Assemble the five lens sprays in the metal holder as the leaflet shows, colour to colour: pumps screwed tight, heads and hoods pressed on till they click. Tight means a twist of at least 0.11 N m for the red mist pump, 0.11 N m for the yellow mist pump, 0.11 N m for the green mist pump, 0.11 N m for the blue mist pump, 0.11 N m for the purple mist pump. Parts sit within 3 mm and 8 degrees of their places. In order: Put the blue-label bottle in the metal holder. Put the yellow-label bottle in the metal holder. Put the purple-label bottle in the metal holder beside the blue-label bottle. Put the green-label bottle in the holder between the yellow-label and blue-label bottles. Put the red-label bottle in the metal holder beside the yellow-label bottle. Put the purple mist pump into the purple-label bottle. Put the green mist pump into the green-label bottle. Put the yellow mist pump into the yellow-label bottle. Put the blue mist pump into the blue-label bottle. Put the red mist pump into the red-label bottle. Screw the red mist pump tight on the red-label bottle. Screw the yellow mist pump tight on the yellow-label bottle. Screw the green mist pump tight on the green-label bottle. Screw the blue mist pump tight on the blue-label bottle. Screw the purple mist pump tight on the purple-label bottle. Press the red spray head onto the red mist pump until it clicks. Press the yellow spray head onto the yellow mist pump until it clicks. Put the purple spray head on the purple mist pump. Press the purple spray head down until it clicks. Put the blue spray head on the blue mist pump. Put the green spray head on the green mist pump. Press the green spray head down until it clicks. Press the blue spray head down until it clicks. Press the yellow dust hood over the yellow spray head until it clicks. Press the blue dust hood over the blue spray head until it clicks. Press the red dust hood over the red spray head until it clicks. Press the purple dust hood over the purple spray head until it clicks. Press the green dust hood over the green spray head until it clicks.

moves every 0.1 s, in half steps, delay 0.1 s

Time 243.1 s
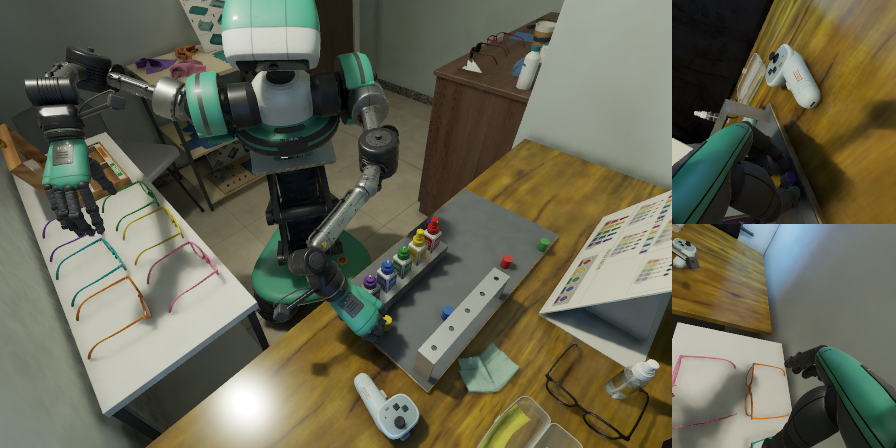C544 R380606376500600499522499402096t515488623i521606624m504606625r487607622l472604602e337575474 L509669342526593525433499574012t515472624i515434625m506456574r490460566l478461559e520613423

Lt500496500i501505500
Lt500496500i501505500
Li501506500
Lt500497500i501507499
Lt500496500i501508499
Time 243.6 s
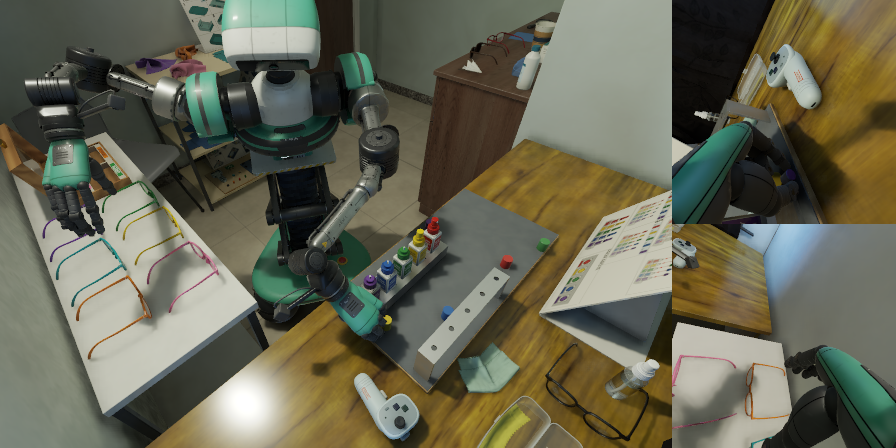C544 R380606376500600499522499402096t515488623i521606624m504606625r487607622l472604602e337575474 L509668341527593525433499574005t515466624i515436627m506456574r490460566l478461559e520613423

Lt500500499i501506499
Lt500496498i501509497m500500499r500500499l501500499
L498498503t501492497i502513495m500500497r500500497l501500497
L496476499i502512496
L494448495498500503500i501508498m500500497r500500497l501500497
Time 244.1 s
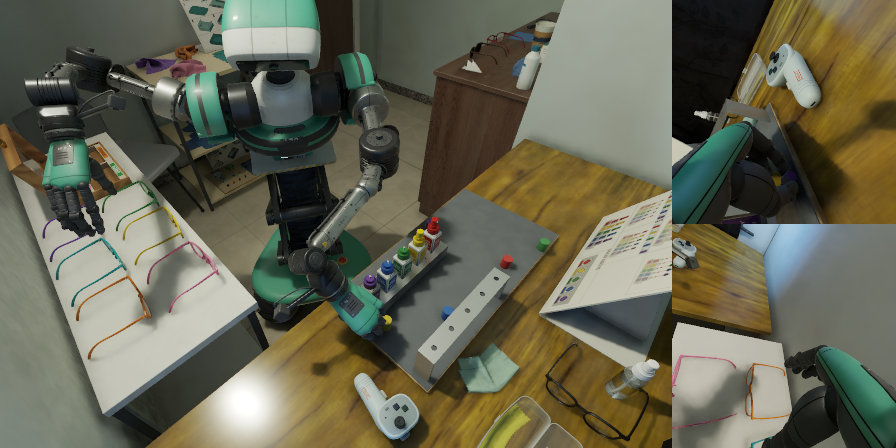C544 R380606376500600499522499402096t515488623i521606624m504606625r487607622l472604602e337575474 L509668342526593525433499574003t515466624i516441625m506456572r490460564l479461557e520613423

L497432500488508516500t500495499i500505499m500500497r500500497
L504430508477514530500m500500497l500500498e614470525
L510428513469520544500m500500497r500499498l500499499e637478540
L512430514467524558500t501493498i501506498
L514434515467526565500t501492498m500500498l500499499
